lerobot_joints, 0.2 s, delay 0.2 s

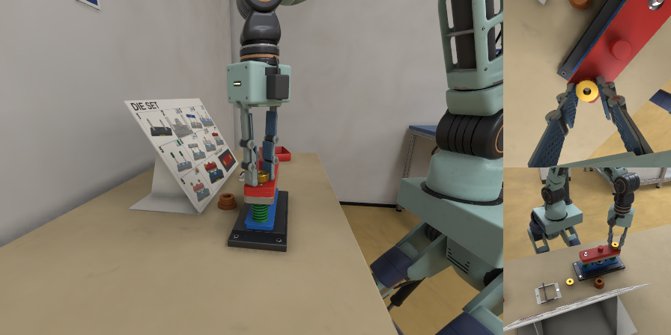R joints -15 21 -10 91 4 69 57, 522 69 138, 0 0 -100, -79 -62 0, 32. Torso joints 253. Base. Camera 565 467 272, -7 -95 -30, -100 7 -1
{"j1.pos": -15.4, "j2.pos": 20.8, "j3.pos": -9.7, "j4.pos": 90.8, "j5.pos": 3.8, "j6.pos": 68.8, "j7.pos": 56.8, "grip.pos": 23, "t1.pos": 253.2, "forward.pos": 0.0, "left.pos": 0.0, "turn_left.pos": 0.0}

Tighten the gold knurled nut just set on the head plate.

{"j1.pos": -22.5, "j2.pos": 21.5, "j3.pos": -19.1, "j4.pos": 90.7, "j5.pos": 7.3, "j6.pos": 69.1, "j7.pos": 109.3, "grip.pos": 0, "t1.pos": 253.3, "forward.pos": 0.0, "left.pos": 0.0, "turn_left.pos": 0.0}
